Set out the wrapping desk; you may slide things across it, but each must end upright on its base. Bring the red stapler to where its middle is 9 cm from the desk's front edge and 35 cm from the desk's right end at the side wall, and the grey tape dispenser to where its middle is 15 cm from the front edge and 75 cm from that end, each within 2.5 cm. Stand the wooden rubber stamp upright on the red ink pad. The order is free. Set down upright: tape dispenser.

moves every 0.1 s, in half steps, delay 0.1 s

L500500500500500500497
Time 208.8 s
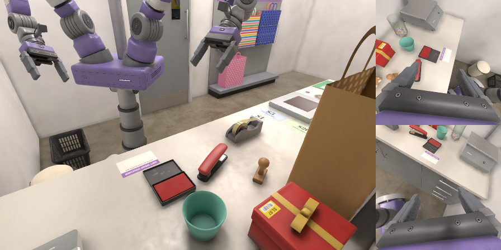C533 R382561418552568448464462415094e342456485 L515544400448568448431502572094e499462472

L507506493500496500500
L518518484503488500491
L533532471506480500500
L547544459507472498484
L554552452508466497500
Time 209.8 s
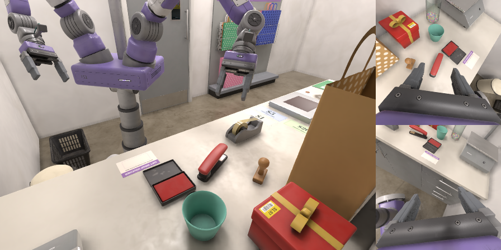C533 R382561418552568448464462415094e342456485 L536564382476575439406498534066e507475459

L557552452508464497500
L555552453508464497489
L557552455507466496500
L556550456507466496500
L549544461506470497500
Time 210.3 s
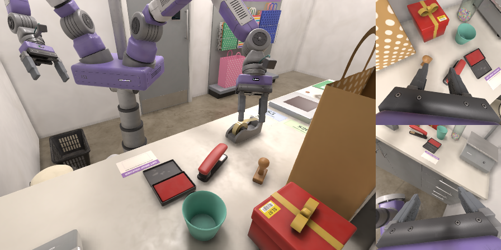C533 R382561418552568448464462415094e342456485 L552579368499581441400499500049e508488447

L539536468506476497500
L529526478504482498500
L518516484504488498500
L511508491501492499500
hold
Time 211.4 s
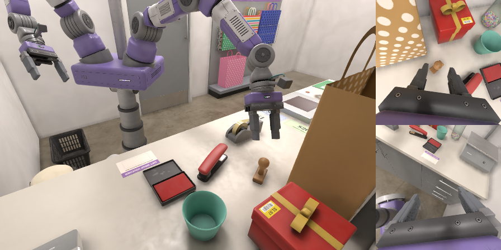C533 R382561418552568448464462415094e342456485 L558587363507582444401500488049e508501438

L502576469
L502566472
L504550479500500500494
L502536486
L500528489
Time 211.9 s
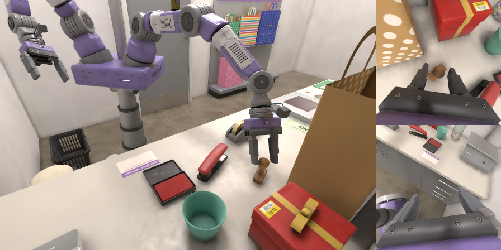C533 R382561418552568448464462415094e342456485 L559605356506583444401500488049e509518433

L501516493
hold
hold
L500498500500500500472
hold
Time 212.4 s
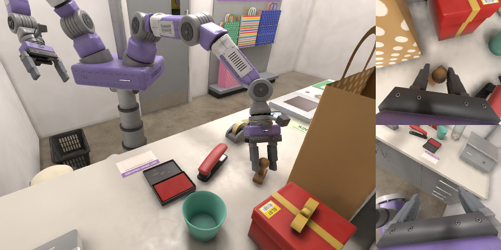C533 R382561418552568448464462415094e342456485 L559607355507583444401500488036e509521433

L500500500
hold
L500496500
L500480500
L500458500
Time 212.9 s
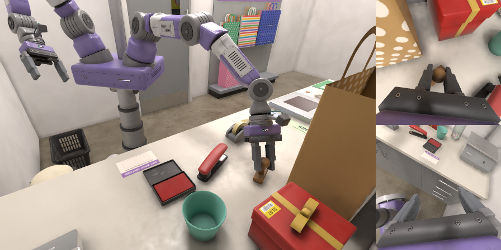C533 R382561418552568448464462415094e342456485 L559605355506583444401500488030e509520433

L500436500
L500428500
L500432500
L500444500
L499458499
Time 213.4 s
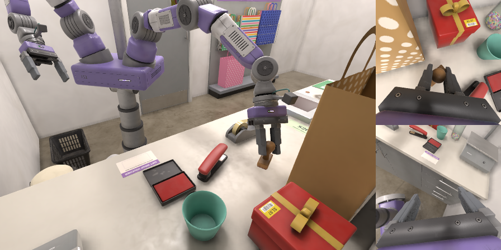C533 R382561418552568448464462415094e342456485 L559588355507582444401500488030e507507434

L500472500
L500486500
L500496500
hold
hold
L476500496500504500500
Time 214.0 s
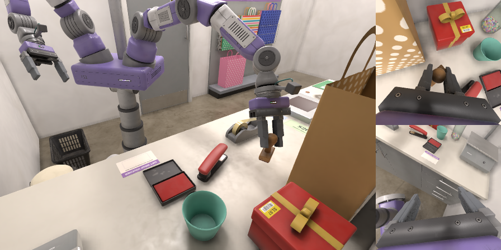C533 R382561418552568448464462415094e342456485 L559585355507583444401500488030e506505434

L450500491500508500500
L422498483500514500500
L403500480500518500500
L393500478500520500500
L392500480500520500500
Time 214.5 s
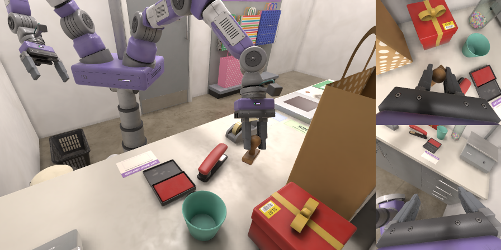C533 R382561418552568448464462415094e342456485 L538585350499582443400500501015e500496433

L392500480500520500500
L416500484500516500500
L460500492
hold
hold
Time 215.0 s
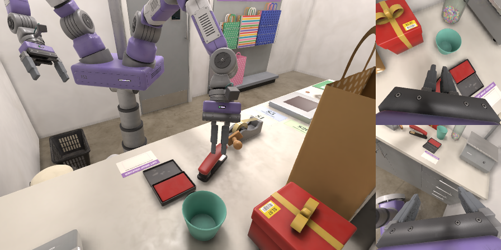C533 R382561418552568448464462415094e342456485 L522585347494582444401500512015e495492432

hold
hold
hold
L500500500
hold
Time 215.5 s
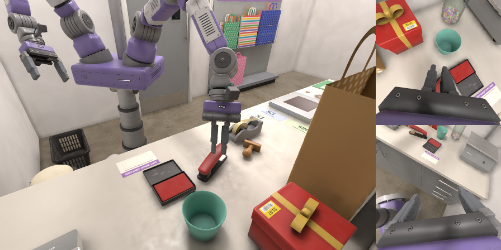C533 R382561418552568448464462415094e342456485 L522585347494582444401500512015e495492432

L500500500500500500540
L510500512500496500540
L523500531500492500540
L539498551500488500540
L551498568503484500540
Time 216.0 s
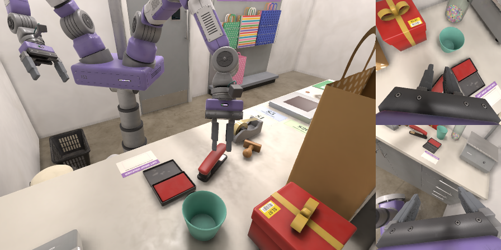C533 R382561418552568448464462415094e342456485 L528584355498583444400500505048e498489436

L560500576503482500540
L561500578501482501539
L560500576501482501500
L557498574503482500500
L548500563503484500500
